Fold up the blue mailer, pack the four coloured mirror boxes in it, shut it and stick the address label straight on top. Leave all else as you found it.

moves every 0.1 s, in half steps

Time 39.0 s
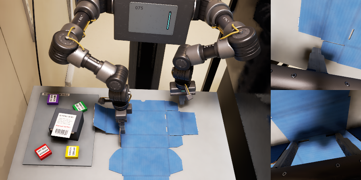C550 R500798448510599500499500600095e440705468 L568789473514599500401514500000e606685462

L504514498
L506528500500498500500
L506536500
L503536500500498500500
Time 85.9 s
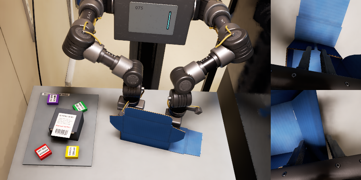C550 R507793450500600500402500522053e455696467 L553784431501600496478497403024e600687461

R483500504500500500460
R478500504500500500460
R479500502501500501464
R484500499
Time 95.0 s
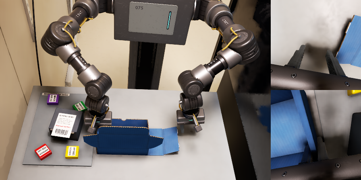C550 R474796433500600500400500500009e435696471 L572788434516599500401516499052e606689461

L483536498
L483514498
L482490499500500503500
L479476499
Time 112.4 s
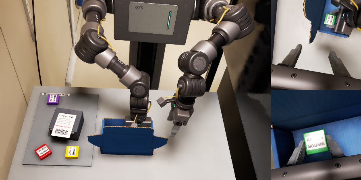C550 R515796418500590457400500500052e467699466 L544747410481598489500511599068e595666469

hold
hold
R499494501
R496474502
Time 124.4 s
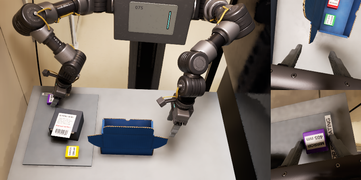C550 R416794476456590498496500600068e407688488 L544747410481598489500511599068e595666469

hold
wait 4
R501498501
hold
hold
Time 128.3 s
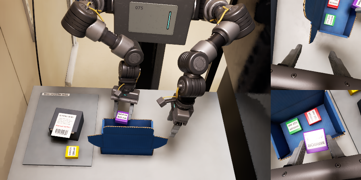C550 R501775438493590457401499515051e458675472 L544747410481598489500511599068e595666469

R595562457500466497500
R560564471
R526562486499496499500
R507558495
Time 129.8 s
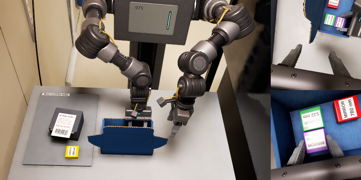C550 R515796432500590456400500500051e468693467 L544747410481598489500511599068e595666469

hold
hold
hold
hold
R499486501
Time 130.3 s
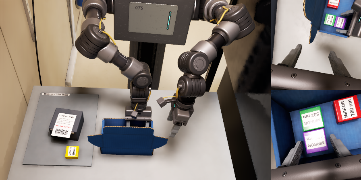C550 R515796432500590456400500500068e468693467 L544747410481598489500511599068e595666469

R496464502
R487432505501500501500
R472406510506500500500e461420521
R448394512508498500500
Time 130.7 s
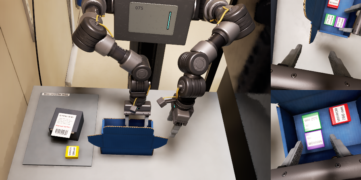C550 R513784433500590457400500500068e464684469 L544747410481598490500511599068e595666469

R424402512511498500500
R403422505513498501500
R388442495513498501500
R382462483514498502500e398476537
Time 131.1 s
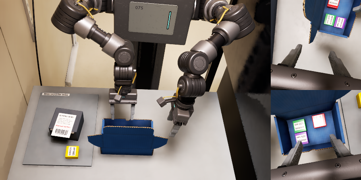C550 R495768434501593464400500498068e445672476 L544747410481598489500511599068e595666469

R380476471516498501500e407490533
R382488457514498499500e423502527
R383500447513498501500
R390512439511498502500e453534503
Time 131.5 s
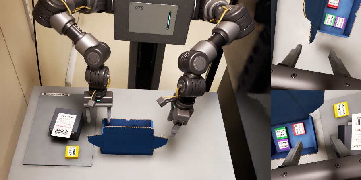C550 R472765426501596473400500496068e429671481 L544747410481598489500511599068e595666469

R397522432513498501500e467550491
R404538427511498500500e484566479
R414554428510498501500e505572472
R434564439e513578468
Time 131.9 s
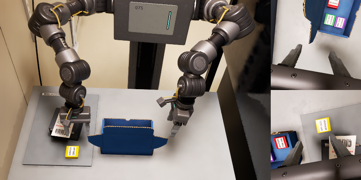C550 R452772412502598482400501495068e425683478 L544747410481598489500511599068e595666469

R463562460e512566475
R484548482
R497524494499500501500
hold
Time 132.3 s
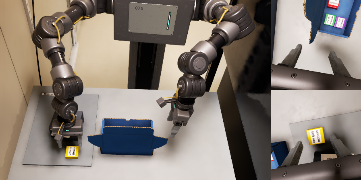C550 R447781407501598483400500495068e427693475 L544747410481598489500511599068e595666469

hold
R500500500500500500500
hold
hold
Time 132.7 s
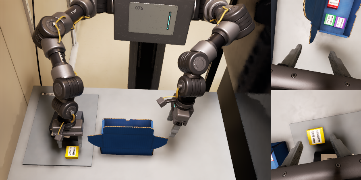C550 R447781407501598483400500495068e427693475 L544747410481598489500511599068e595666469

R501532501
R504560501
R504570501
R501552499
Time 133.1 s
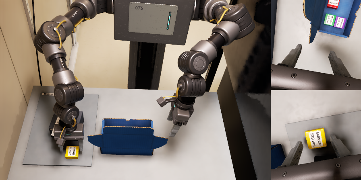C550 R448790407501599483400500495068e428699473 L544747410481598489500511599068e595666469

R500532500
R501518501
R501506501
hold
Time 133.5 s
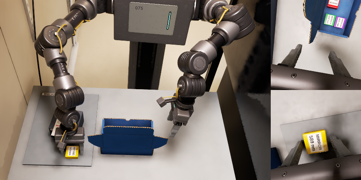C550 R448795407501598483400500495068e428702473 L544747410481598489500511599068e595666469

hold
R500500500500502500496
hold
R500500500500500500500
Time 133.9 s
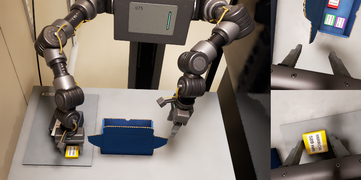C550 R448795407501598483400500495065e428702473 L544747410481598489500511599068e595666469

R500500500500500500496
hold
R501500501500500500496
hold
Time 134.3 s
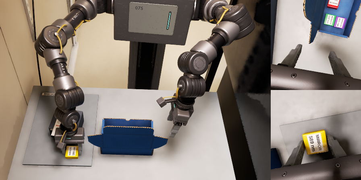C550 R448795407501598483400500495056e428702473 L544747410481598489500511599068e595666469

R500498500500500500496
hold
R500500500500500500496
hold
R500500500500500500496
R500496500
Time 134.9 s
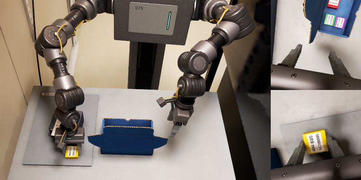C550 R448795407501598483400500495051e428702473 L544747410481598489500511599068e595666469

R501476501
R503448503
R509410505
R516384509
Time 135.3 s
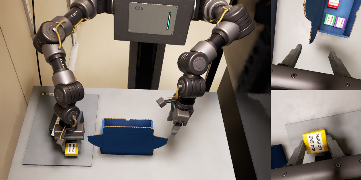C550 R448789407501598483400500495051e427696474 L544747410481598490500511599068e595666469

R529374516500502500500
R543380524
R564398534
R581414542501502501500e526434513
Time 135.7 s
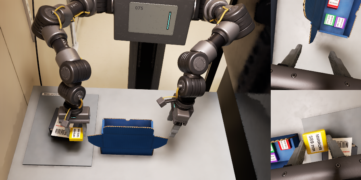C550 R456763411501598482400500496051e428681477 L544747410481598490500511599068e595666469

R598440553
R607468558503502500500
R611508559501502499500
R604538555501502499500
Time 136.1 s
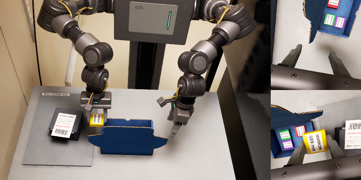C550 R476755422500598482400500498051e435675477 L544747410481598489500511599068e595666469

R590572547501502499500
R572592540
R552612529500502500500e533564470
R535616518e527570473
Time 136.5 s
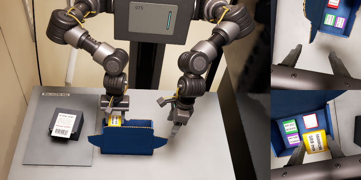C550 R492773430500599483400500499051e442684472 L544747410481598489500511599068e595666469

R517602511500502500500e516564480
R507580504e508554486
R501560501e502540491
R499552501
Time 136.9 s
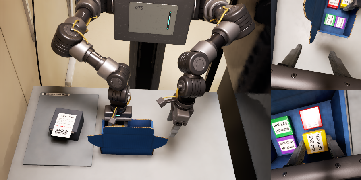C550 R494790432500599483400500500051e445695468 L544747410481598489500511599068e595666469

R500538500
R500528500
R501514501
hold
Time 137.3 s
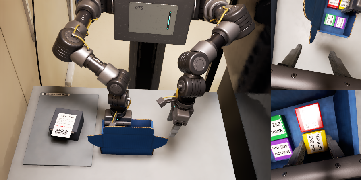C550 R494796431500599483400500500051e446700468 L544747410481598489500511599068e595666469

hold
R500500500
hold
R500500500500500500517
hold
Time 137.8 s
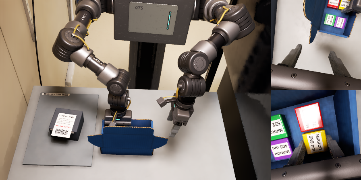C550 R494796432500599483400500500052e445700468 L544747410481598489500511599068e595666469

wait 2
R500500500
hold
R500486500
R500462500
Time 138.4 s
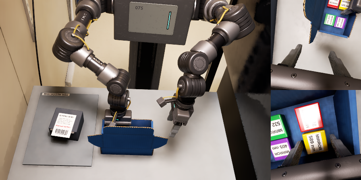C550 R494796432500599483400500500068e445699468 L544747410481598489500511599068e595666469

R499426501499484499500
R495394506494458497500
R488376508489432498500
R481370512489418498500e433406549
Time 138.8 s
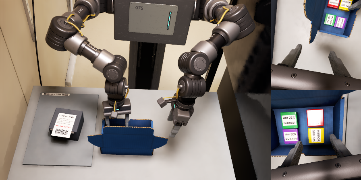C550 R493777432506598480403501475068e438687472 L544747410481598490500511599068e595666469

R472374512489414498500
R461374510489412498500
R443386497489412498500
R423406475490412496500
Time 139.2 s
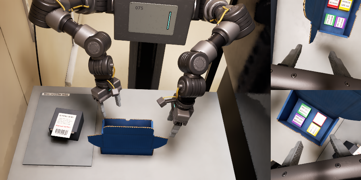C550 R485753434519596479434497425068e423672484 L544747410481598489500511599068e595666469

R411438446488412495500 L497504500
R412472419487410496500 L497514500
R424508403489422498500e527510476 L496526499
R439540401493444499500 L496536496
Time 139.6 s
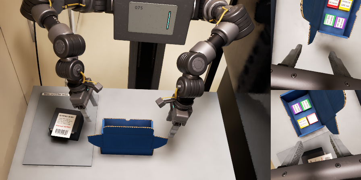C550 R468745420533594488486492401068e419671487 L543749410482598489500511599068e595667468

R466558422494468500500 L494542495501502501500
R494562456 L493544496
R511552485 L491540498
R513540498 L493528499
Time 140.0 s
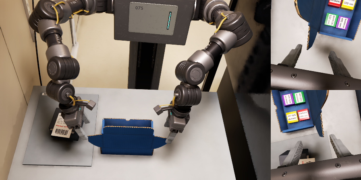C550 R465756409534593491500490401068e426678479 L542758409481598490501510599068e594672466

R510524501 L497518500
R506512500
R503504500500500500500
hold
